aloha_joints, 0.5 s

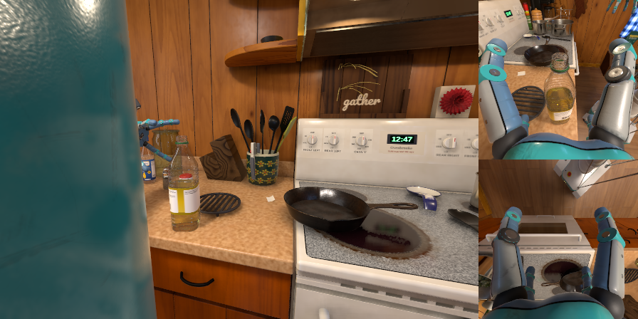R joints 98 20 -67 82 98 -97 -8, 417 29 1192, 0 0 -100, 0 100 0, 126, tips 0 -73 123, 72 0 123, 0 72 123, -72 0 123. L joints -11 49 74 72 -72 114 -114, 213 667 1158, 75 -60 -27, -30 -67 68, 126, tips 0 87 114, 87 0 114, 0 -87 114, -87 0 114. Torso joints 579. Camera 122 81 1228, 49 85 -20, 87 -50 0
[-0.195, 0.853, 1.295, 1.252, -1.249, 1.994, -1.990, 1.00, 0.000, 0.087, 0.114, 0.087, 0.000, 0.114, 0.000, -0.087, 0.114, -0.087, 0.000, 0.114, 1.713, 0.354, -1.176, 1.427, 1.706, -1.690, -0.139, 1.00, 0.000, -0.073, 0.123, 0.072, 0.000, 0.123, 0.000, 0.072, 0.123, -0.072, 0.000, 0.123, 0.579]

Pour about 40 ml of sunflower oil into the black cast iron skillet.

[-0.340, 0.753, 1.088, 0.976, -0.981, 1.857, -2.385, 1.00, 0.000, 0.087, 0.115, 0.087, 0.000, 0.114, 0.000, -0.087, 0.114, -0.087, 0.000, 0.114, 1.713, 0.354, -1.176, 1.426, 1.706, -1.690, -0.139, 1.00, 0.000, -0.073, 0.123, 0.072, 0.000, 0.123, 0.000, 0.072, 0.123, -0.072, 0.000, 0.123, 0.579]
